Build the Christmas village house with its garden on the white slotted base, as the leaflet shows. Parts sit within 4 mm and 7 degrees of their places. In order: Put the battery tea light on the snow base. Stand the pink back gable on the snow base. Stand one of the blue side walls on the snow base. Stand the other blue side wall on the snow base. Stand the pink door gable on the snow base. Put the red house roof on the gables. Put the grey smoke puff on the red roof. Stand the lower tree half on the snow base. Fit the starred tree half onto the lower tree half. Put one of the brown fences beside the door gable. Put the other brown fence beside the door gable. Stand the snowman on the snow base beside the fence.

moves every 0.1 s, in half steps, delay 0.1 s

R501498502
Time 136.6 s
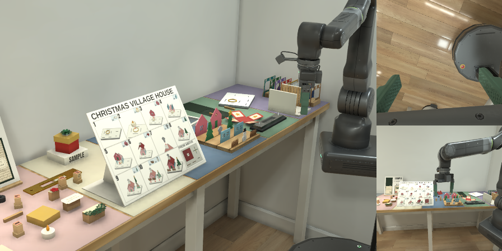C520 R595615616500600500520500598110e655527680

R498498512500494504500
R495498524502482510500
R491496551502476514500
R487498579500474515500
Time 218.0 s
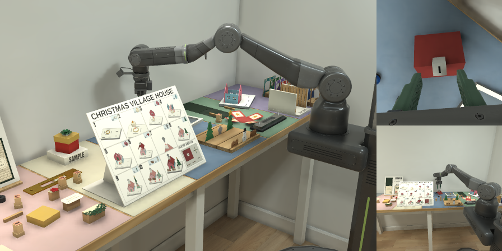C520 R455656729500600500497500600048e541573700

R502516501
R499536502498498499491
R499540502
R502530501499500502487
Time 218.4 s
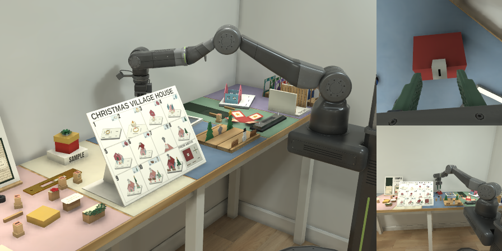C520 R454661729501600500496500600048e539578701

R503518500
R503510500
hold
hold
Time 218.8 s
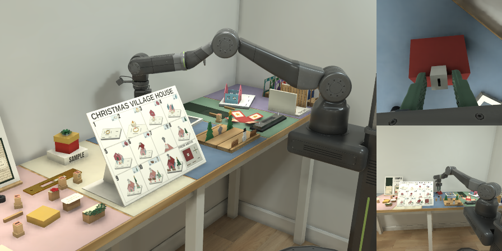C520 R454665729500600499496501600035e539579701

R503498500500500500464
hold
hold
hold
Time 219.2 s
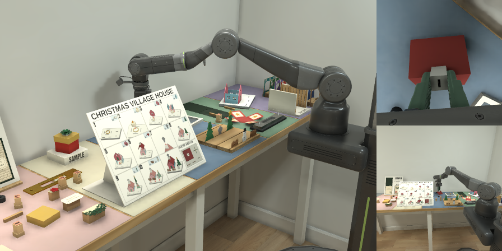C520 R454665729500600499496501600021e539579701

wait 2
R503476500
R504454501500504500500
R512438508500518500500
R520436517500530500500
R533442529500536500500
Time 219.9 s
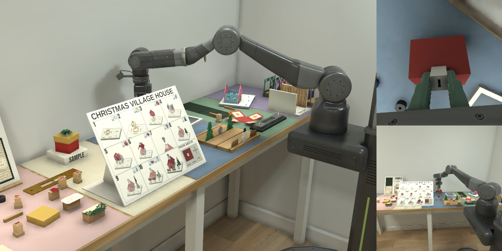C520 R455657729500600499502501600021e540574701

R545452539500538500500
R559464554500538500500
R570476563500538500500
R576484571500536500500
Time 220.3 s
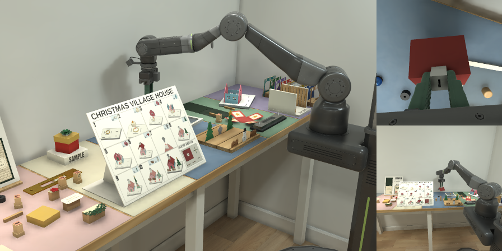C520 R464647738500600499530501595021e547561705

R581484575501534498500
R584486578501534498500
R585486576500532500500
R583488575500530500500
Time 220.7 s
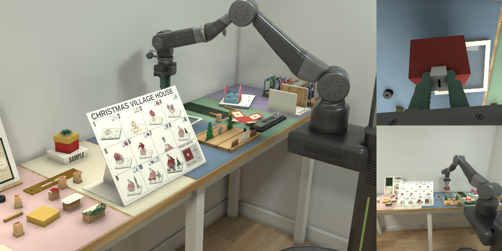C520 R483644756500600500558500582021e559547715

R582488576500528500500
R582488576500528500500
R584488578500528500500
R584490578501528498500
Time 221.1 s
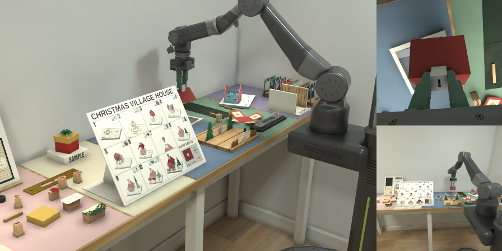C520 R501641773499600499574501567021e569541724

R582490576501528498500
R582488573500528500500
R583488575500528500500
R582488576500528500500
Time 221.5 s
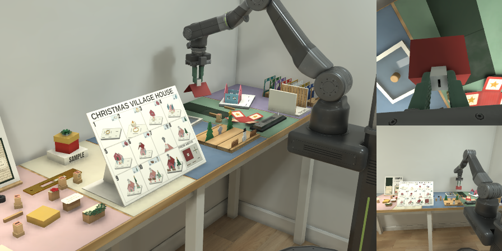C520 R519639790499600500587501550021e578537732

R582488576501528498500
R583488575501530498500
R582488573500532500500
R581488575500534500500
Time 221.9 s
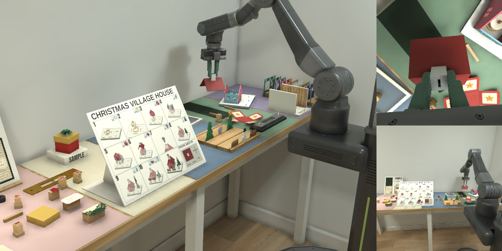C520 R537637808500600500596500529021e586536741

R578490572501536498500
R571490564501538498500
R562492556500538500500
R550494546500538500500
